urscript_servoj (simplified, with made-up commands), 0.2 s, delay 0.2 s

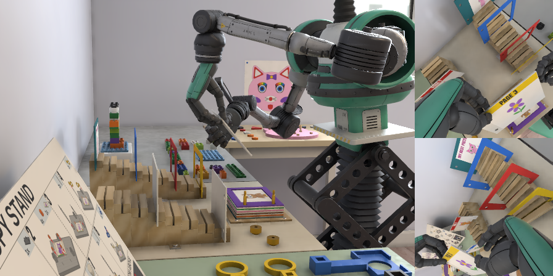R joints 14 30 -38 128 36 -40 121, 413 77 198, 10 99 9, 75 -2 -66, 14, tips 15 32 124, 21 62 126, 4 61 126, -13 62 122, -27 64 109. L joints 88 58 -71 102 92 -98 38, 446 226 241, -59 -3 -81, -80 14 58, 0, tips 16 -40 124, 21 -53 125, 4 -52 125, -12 -52 121, -28 -50 109. Torso joints 245. Base. Camera 664 1334 391, -17 -97 -17, -99 17 1
right: servoj([0.2365, 0.5210, -0.6713, 2.2325, 0.6226, -0.7002, 2.1191])
right: rq_move(217)
right: set_thumb([0.015, 0.032, 0.124])
right: set_index([0.021, 0.062, 0.126])
right: set_middle([0.004, 0.061, 0.126])
right: set_ring([-0.013, 0.062, 0.122])
right: set_little([-0.027, 0.064, 0.109])
left: servoj([1.5417, 1.0209, -1.2316, 1.7773, 1.6093, -1.7071, 0.6570])
left: rq_move(255)
left: set_thumb([0.016, -0.040, 0.124])
left: set_index([0.021, -0.053, 0.125])
left: set_middle([0.004, -0.052, 0.125])
left: set_ring([-0.012, -0.052, 0.121])
left: set_little([-0.028, -0.050, 0.109])
set_torso([0.245])
set_base([0.000, 0.000, 0.0000])

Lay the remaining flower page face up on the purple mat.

right: servoj([0.2389, 0.5268, -0.6732, 2.2295, 0.6262, -0.6705, 2.1121])
left: servoj([1.5408, 1.0209, -1.2312, 1.7752, 1.6112, -1.7057, 0.6559])
left: set_thumb([0.017, -0.054, 0.119])
left: set_index([0.021, -0.045, 0.122])
left: set_middle([0.004, -0.048, 0.123])
left: set_ring([-0.012, -0.051, 0.121])
set_base([0.000, 0.000, -0.0001])
